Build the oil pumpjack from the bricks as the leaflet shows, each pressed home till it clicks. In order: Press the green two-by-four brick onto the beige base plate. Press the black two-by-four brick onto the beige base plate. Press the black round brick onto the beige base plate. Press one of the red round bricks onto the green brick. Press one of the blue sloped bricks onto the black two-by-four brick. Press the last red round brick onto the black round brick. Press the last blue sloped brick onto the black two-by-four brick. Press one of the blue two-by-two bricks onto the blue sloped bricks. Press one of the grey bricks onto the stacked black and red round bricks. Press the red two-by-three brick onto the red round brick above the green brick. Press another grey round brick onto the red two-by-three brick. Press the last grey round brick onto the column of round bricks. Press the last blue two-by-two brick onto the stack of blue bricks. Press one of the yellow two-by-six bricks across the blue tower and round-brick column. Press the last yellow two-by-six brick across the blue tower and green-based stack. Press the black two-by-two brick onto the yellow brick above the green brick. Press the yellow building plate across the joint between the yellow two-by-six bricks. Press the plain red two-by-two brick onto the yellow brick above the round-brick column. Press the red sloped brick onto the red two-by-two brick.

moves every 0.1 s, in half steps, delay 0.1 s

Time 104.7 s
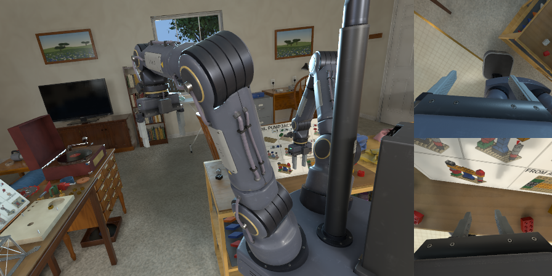C519 R607643510499600500594501535048e613515473 L463553406500600500577500563110e503504339

R607510500
R607510500
R609512500
R607512498
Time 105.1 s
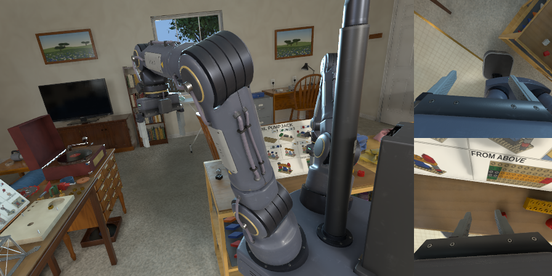C519 R630646510499600500594501535048e623518474 L463553406500600500577500563110e503504339

R607512498502500498500
R609512498
R609512498
R608512496
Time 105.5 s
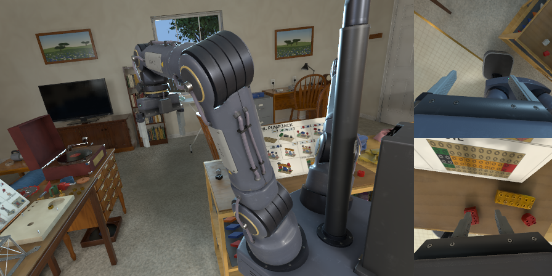C519 R653649510500600500594500535048e633523475 L463553406500600500577500563110e503504339

R600510495
R596510494
R578510494
R560510494
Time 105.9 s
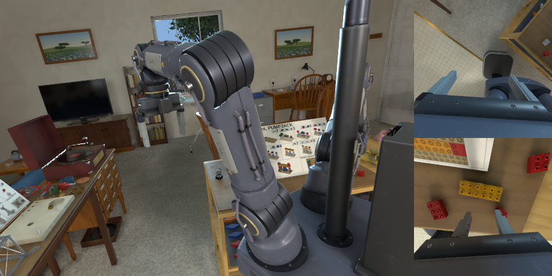C519 R675652510500600500594500535048e643530475 L464553406500600500577500563110e503504339

R538506495
R524506495
R510502497
hold
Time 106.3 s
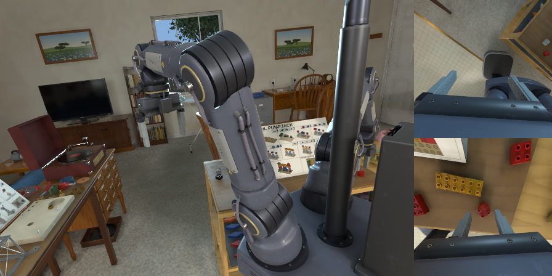C519 R684654509500600500594500535048e648534475 L464552406500600500577500563110e503504339

hold
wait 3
R498498496
hold
R498498498
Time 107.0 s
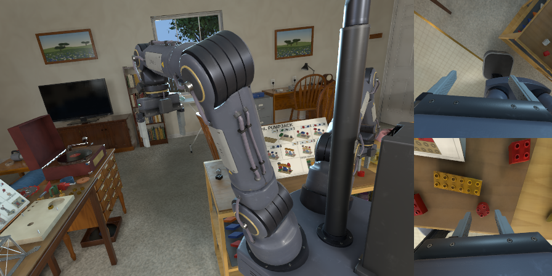C519 R685654509500600500594500534048e648535475 L464553406500600500577500563110e503504339

hold
hold
R500516498500512500500
R500534500500520500500
R500536500500516500500
